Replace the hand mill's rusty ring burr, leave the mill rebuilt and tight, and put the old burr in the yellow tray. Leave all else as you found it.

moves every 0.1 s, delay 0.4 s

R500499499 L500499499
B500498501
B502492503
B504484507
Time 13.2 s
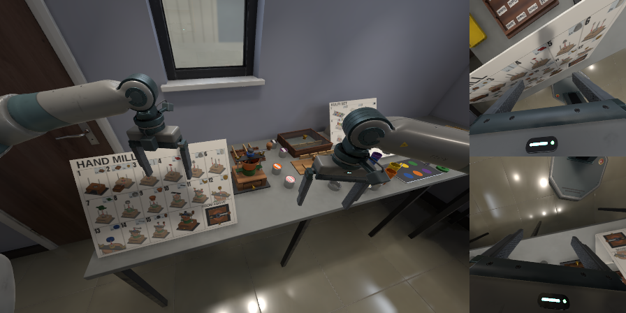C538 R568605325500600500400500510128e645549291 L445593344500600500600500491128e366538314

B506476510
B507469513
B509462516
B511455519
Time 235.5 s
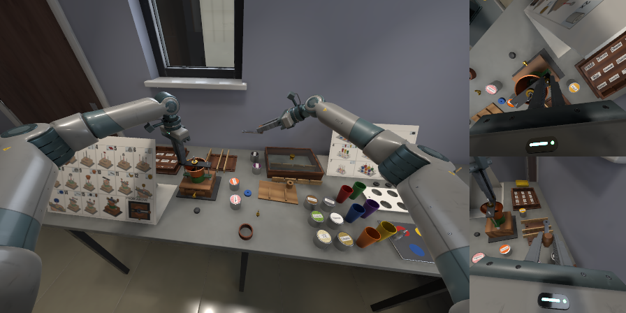C538 R529593427428557539547500588027e609563321 L439615389500600500420500560013e380553326

L501499499500500500500
L501499500500496500500
L501499499500477500500e504499503
L500499499500453500500
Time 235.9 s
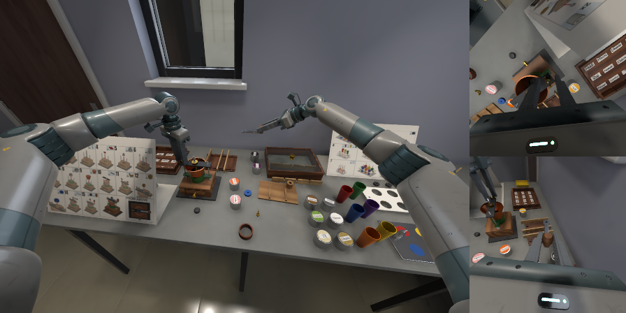C538 R530593427428557539547500588027e609563321 L439615389500600500420500559038e380553326

L500499499500436500500
Re496502502 L500499498500428500500e503500502
L500499499500425500500
L500498499500424500500
Re496501502 L500499499500423500500e503499502
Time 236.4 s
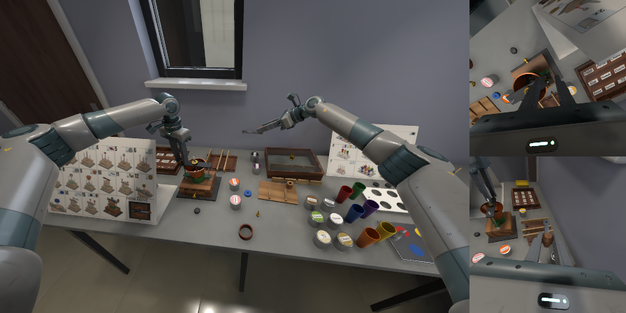C538 R529594427428557539547500588027e609564321 L439616389500600500409500541038e381553326

L500499498500423500500
L500499498500423501500
L501498499500424501500e505499503
L501498499500424501500
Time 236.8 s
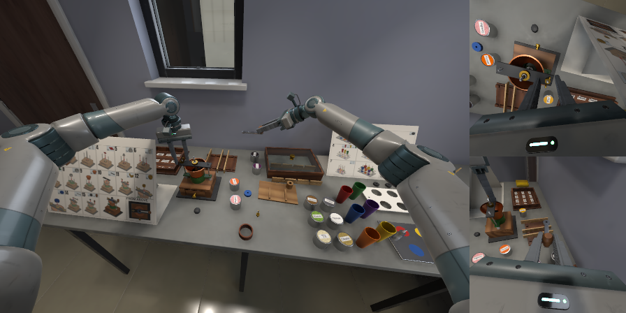C538 R529593427428557539547500588027e609563321 L439616389500600500408500462038e381553326

L501498499500424500500
L500499499500423500500e503499502
L500499498500423500500
L500499498500423500500
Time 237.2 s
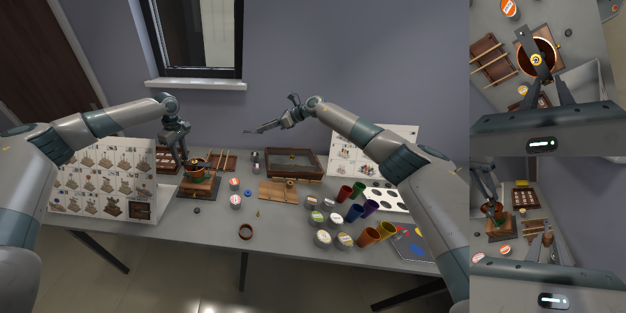C538 R529593427428557539547500588027e610563321 L438616389500600500469500405038e381552327

L500499498500424500500
L500499499500424500500e504500503
L500499499500424500500
L501499499500423500500
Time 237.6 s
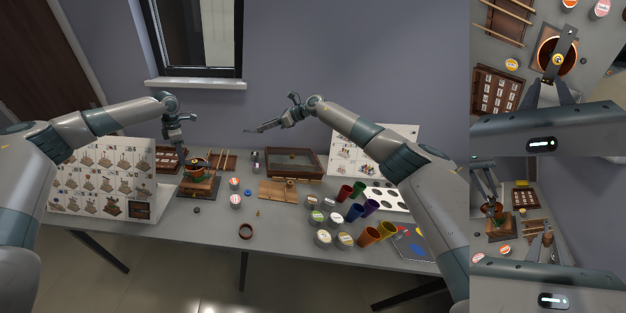C538 R529592427428557539547500588027e609563321 L439615389500600500551500414038e381551326

L501499498500423500500e504501503
L500499499500423500500
L500499499500424500500e503498502
L500499499500424500500
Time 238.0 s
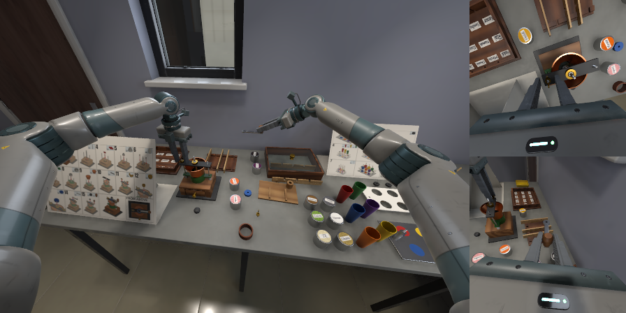C538 R529593427428557539547500588027e609563321 L438615389500600500598500482038e380551326

L500498499500424500500
L501498499500424500500
Re496501502 L501499499500423500500e504499502
L501499498500424500500
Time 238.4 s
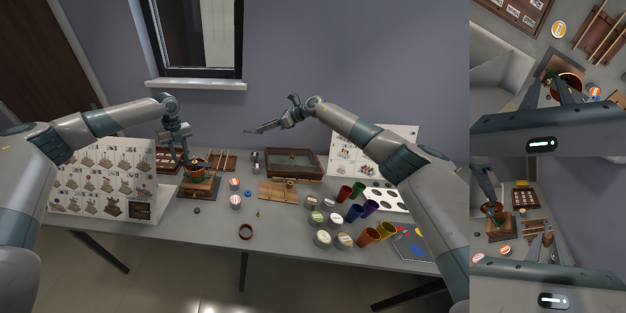C538 R529593427428557539547500588027e609563321 L439616389500600500578500563038e381552326

L500499498500440500500
L500498498500464500500
hold
hold
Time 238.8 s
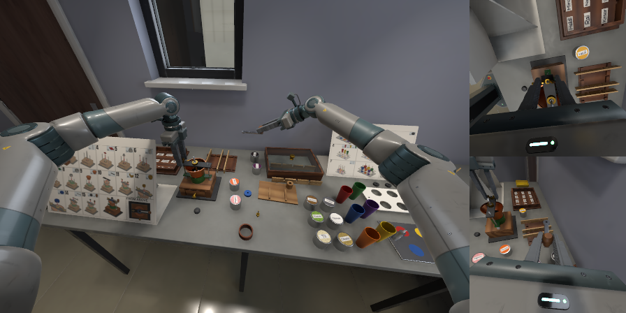C538 R529593427428557539547500588027e609563321 L439616389500600500504500600038e381552327

L501499499
hold
L501499499500500500462
hold
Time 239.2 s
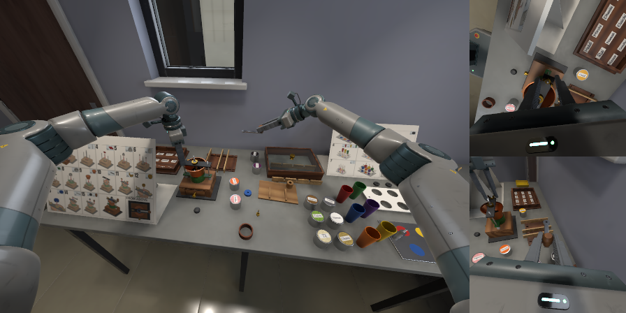C538 R529593427428557539547500588027e610562321 L438615389500600500453501588038e380551326

hold
hold
L500499499501507500500
L500499499501528500500
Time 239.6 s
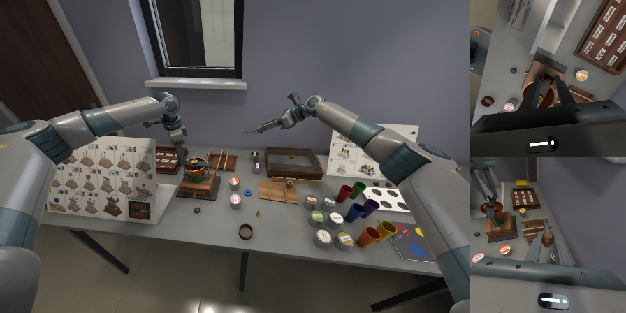C538 R530593427428557539547500588027e610562321 L439615389500600500452501588026e381551326

L500499499500551500500
L500499499500567500500e502500501
Re495504502 L500499499500573500500
L500499499500575500500
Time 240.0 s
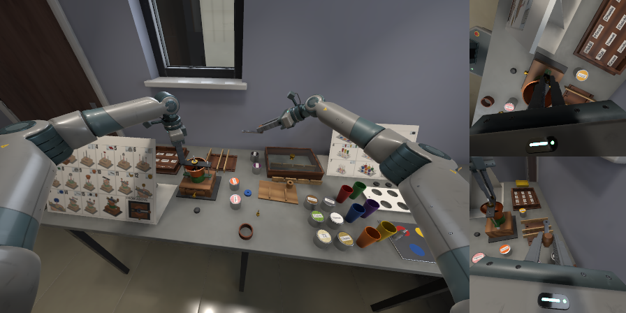C538 R529593427428557539547500588027e610562321 L439615389500600500454501589013e381551326

L500499499500576500500e502501501
L500499499500577500500
L500499499500577500500
L500499499500576500500
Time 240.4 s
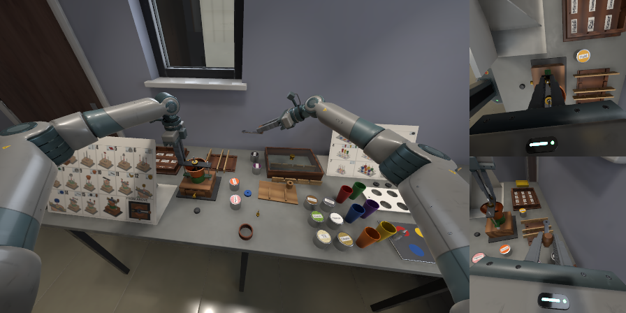C538 R529593427428557539547500588027e609563321 L439616389500600500515500599013e381552327

Re496503502 L500499499500576500500e503501502
L500499499500576500500
L500499499500577500500
L500499499500577500500e502501501
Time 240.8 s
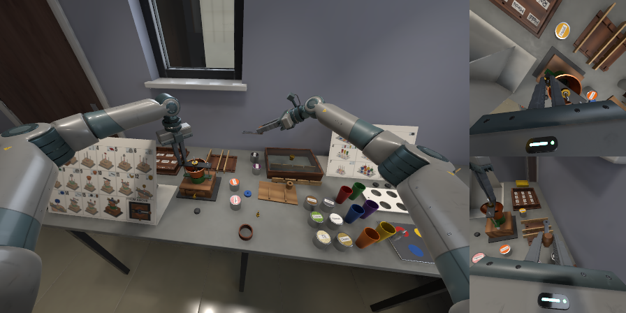C538 R529594427428557539547500588027e609564321 L439617389500600500585500553013e381553327

L500499499500577500500
L500499499500577500500
L500499499500576500500e503501502
L500499499500576500500
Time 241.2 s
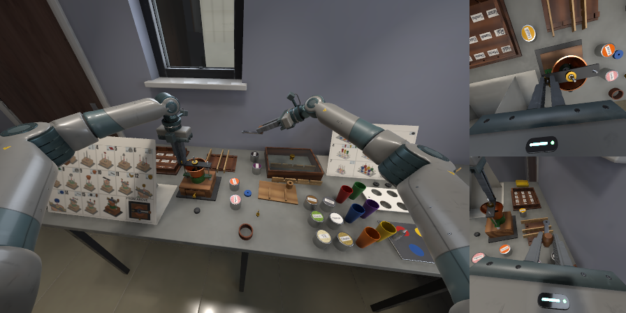C538 R529593427428557539547500588027e609563321 L439616389500600500596500472013e381552327

L500499499500576500500
L500499499500577500500e503501502
L500499499500577500500
L500499499500577500500
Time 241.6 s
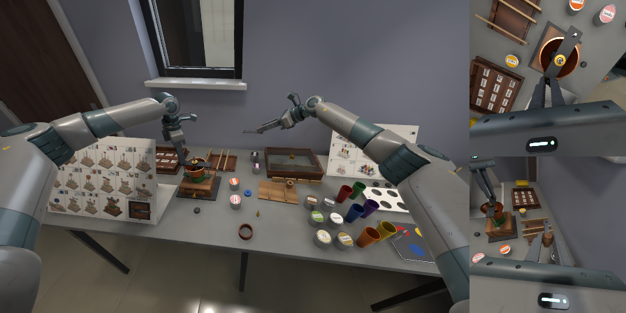C538 R529593427428557539547500588027e609563321 L439616389500600500541500409013e381552327

Re496501502 L500499499500577500500e504500503
L500499499500576500500
L500499499500576501500
L500499499500576501500
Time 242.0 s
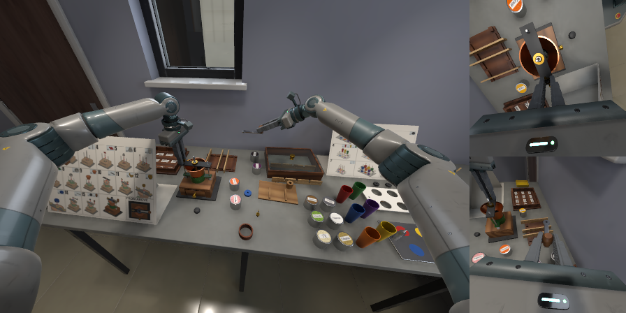C538 R529593427428557539547500588027e609563321 L439616389500600500458500409013e380552326

Re496500502 L500499499500577501500e504500503
L500499499500574501500
L500499499500555501500
L500499499500532500500
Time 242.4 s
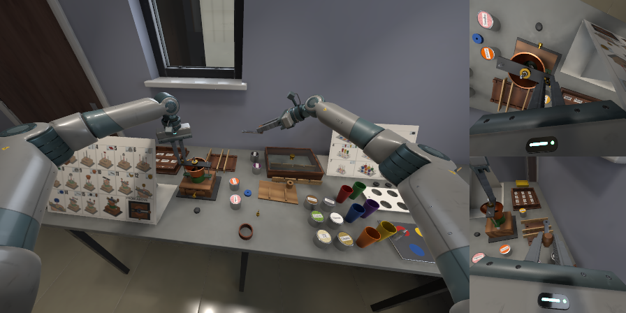C538 R529593427428557539547500588027e609563321 L439616389501600500404501472013e380552326

hold
hold
hold
hold
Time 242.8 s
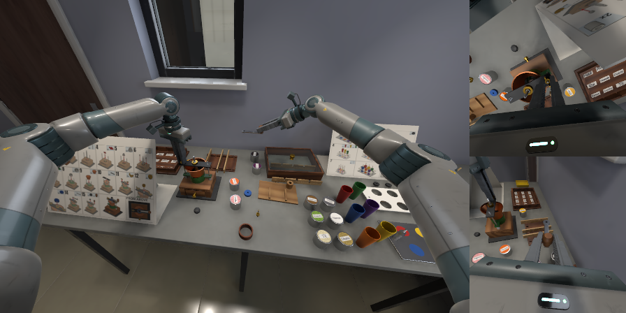C538 R529593427428557539547500588027e609563321 L439616389500600500413500549013e380552327

hold
L500499499500500500525
hold
hold
